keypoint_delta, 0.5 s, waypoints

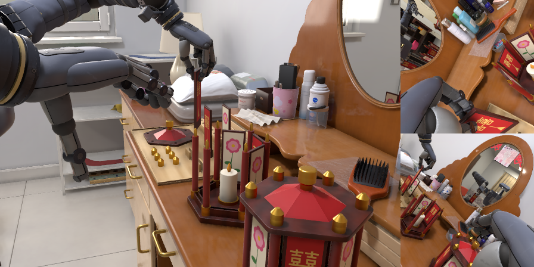R -94 140 413, 31 86 40, 53 -50 68, 96, tips 15 -12 123, 21 106 124, 4 106 125, -13 107 122, -28 104 102. L -5 180 977, 7 98 16, -97 3 24, 1, tips 15 -38 124, 23 -54 125, 6 -54 125, -10 -42 56, -22 -41 51. Base. Camera 462, 0 32 95, 100 -1 0

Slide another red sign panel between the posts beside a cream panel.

R500500500t500500500 L514444389526500493511499482t502485495i499507497m500506497r500500500l500500500 B500500500
